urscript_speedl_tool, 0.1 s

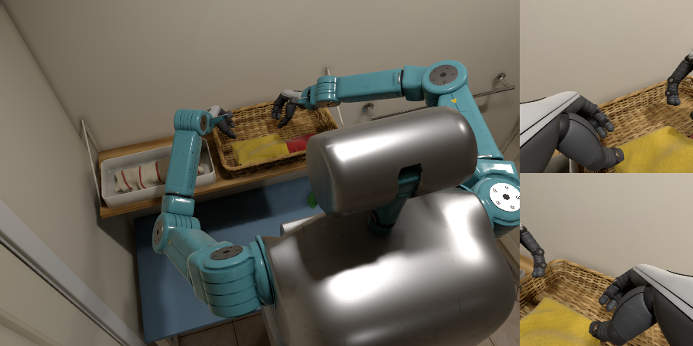R 27 851 867, -46 88 -15, -27 2 96, 28, tips 15 25 124, 21 68 125, 4 68 125. L -115 851 827, 49 86 12, 26 -2 -96, 28, tips 15 -25 125, 21 -68 125, 4 -69 126. Base. Camera 1386, -3 79 61, 100 3 0

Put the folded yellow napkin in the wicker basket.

speedl(in_tool([0.004, 0.045, 0.057, 0.09, -0.06, 0.00]), a=5) # right
rq_move(182) # right
set_thumb([0.000, 0.000, 0.000]) # right
set_index([0.000, 0.000, 0.000]) # right
set_middle([0.000, 0.000, 0.000]) # right
speedl(in_tool([-0.006, -0.048, 0.062, -0.04, -0.21, -0.02]), a=5) # left
rq_move(180) # left
set_thumb([0.000, 0.000, 0.000]) # left
set_index([0.000, 0.000, 0.000]) # left
set_middle([0.000, 0.000, 0.000]) # left
set_base([0.000, 0.000, 0.00])
